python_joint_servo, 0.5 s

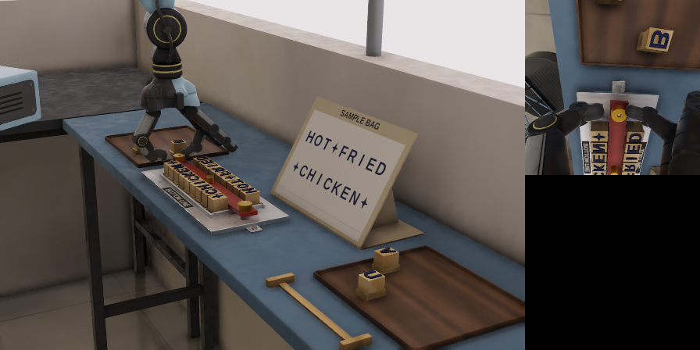R joints -2 41 -15 127 39 15 -15, 554 -94 36, 2 -1 -100, 85 -53 2, 32, tips 0 -25 157, 30 122 159, 0 30 161, -30 125 157. Torso joints 555. Camera -701 -1039 535, 82 47 -33, 50 -87 0
arm.servo_j([-0.041, 0.711, -0.258, 2.225, 0.680, 0.255, -0.255])
arm.gripper.move(0.032)
arm.move_thumb(0.000, -0.025, 0.157)
arm.move_index(0.030, 0.122, 0.159)
arm.move_middle(0.000, 0.030, 0.161)
arm.move_ring(-0.030, 0.125, 0.157)
torso.move(0.555)

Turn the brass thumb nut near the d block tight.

arm.servo_j([-0.013, 0.736, -0.292, 2.172, 0.683, 0.302, -0.298])
arm.gripper.move(0.026)
arm.move_thumb(0.000, -0.027, 0.157)
arm.move_index(0.030, 0.126, 0.156)
arm.move_middle(0.000, 0.023, 0.159)
arm.move_ring(-0.030, 0.124, 0.157)
